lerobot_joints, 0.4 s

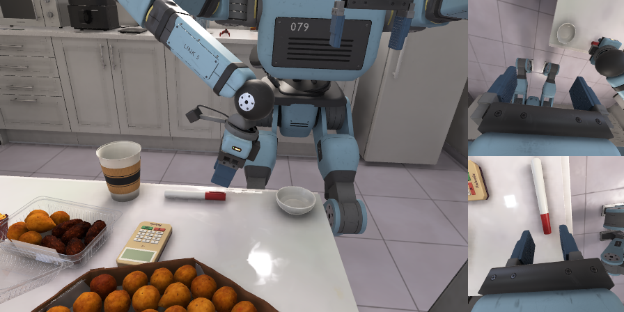R joints 101 32 -126 97 87 -77 -26, 599 -263 69, 0 -34 -94, -100 -1 0, 46. L joints 102 13 -86 84 -79 98 -107, 589 -16 345, 0 0 -100, 0 -100 0, 94. Torso joints 228. Camera 1190 -218 411, -89 -3 -45, -5 100 3
{"right_j1.pos": 101.0, "right_j2.pos": 32.1, "right_j3.pos": -125.7, "right_j4.pos": 97.1, "right_j5.pos": 86.6, "right_j6.pos": -77.1, "right_j7.pos": -26.4, "right_grip.pos": 49, "left_j1.pos": 101.7, "left_j2.pos": 12.5, "left_j3.pos": -85.6, "left_j4.pos": 84.4, "left_j5.pos": -79.2, "left_j6.pos": 97.9, "left_j7.pos": -106.9, "left_grip.pos": 100, "t1.pos": 228.1}

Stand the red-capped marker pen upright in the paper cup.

{"right_j1.pos": 94.8, "right_j2.pos": 32.6, "right_j3.pos": -123.7, "right_j4.pos": 94.8, "right_j5.pos": 81.5, "right_j6.pos": -76.6, "right_j7.pos": -25.5, "right_grip.pos": 49, "left_j1.pos": 101.6, "left_j2.pos": 12.6, "left_j3.pos": -85.6, "left_j4.pos": 84.6, "left_j5.pos": -79.3, "left_j6.pos": 97.8, "left_j7.pos": -106.9, "left_grip.pos": 100, "t1.pos": 229.4}
